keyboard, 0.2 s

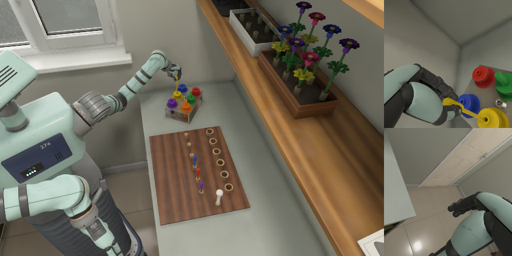R -211 733 241, 0 100 0, 66 0 -75, 81, tips 13 -10 103, 18 89 104, 3 90 105. L -78 885 1173, 4 100 7, -68 7 -73, 6, tips 13 -30 104, 18 -48 105, 4 -50 105. Base. Camera 1096, 1 74 67, 100 -1 0

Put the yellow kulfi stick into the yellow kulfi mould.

L> f9 x6
